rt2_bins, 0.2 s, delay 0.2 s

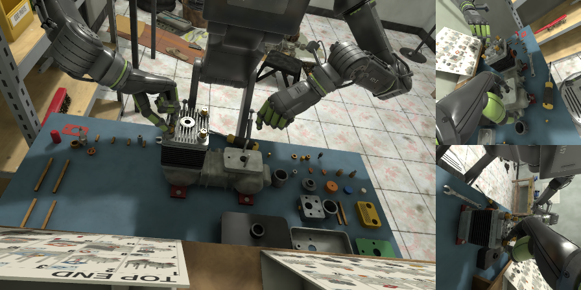R 464 -186 221, 43 50 -76, -76 65 0, 0, tips 11 39 122, 17 58 121, 6 45 63, -11 43 56, -22 42 51. L 370 72 182, 0 0 -100, -31 95 0, 39, tips 15 -10 124, 15 -84 125, 7 -43 74, -10 -40 66, -21 -39 60. Base. Camera 892 -154 662, -66 13 -74, -1 98 18

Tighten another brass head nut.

0 128 129 128 128 127 111 254 128 128 128 128 128 128 128 128 128 128 128 128 128 128 128 128 128 128 128 128 128 151 128 128 128 128 128 128 128 128 128 128 128 128 128 128 128 128 128 128
